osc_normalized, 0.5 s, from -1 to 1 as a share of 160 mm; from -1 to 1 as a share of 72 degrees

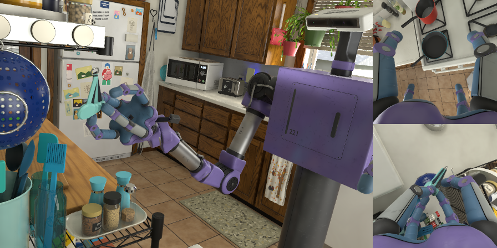R 727 -163 385, 82 39 42, 20 -88 43, 5, tips 0 -8 178, 35 0 179, 0 16 180, -36 0 179. L 474 417 368, 54 20 -82, 46 -88 9, 195, tips 0 110 179, 110 0 179, 0 -110 179, -110 0 179. Camera 1027 479 556, -62 -74 -26, -78 61 12

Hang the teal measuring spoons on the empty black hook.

[0.224, 0.212, 0.118, 0.173, -0.029, 0.073, 1.00, 0.000, 0.000, 0.000, 0.000, 0.000, 0.000, 0.000, 0.000, 0.000, 0.000, 0.000, 0.000, 0.000, 0.000, 0.000, 0.000, 0.000, 0.000, -1.00, 0.000, 0.000, 0.000, 0.000, 0.000, 0.000, 0.000, 0.000, 0.000, 0.000, 0.000, 0.000]
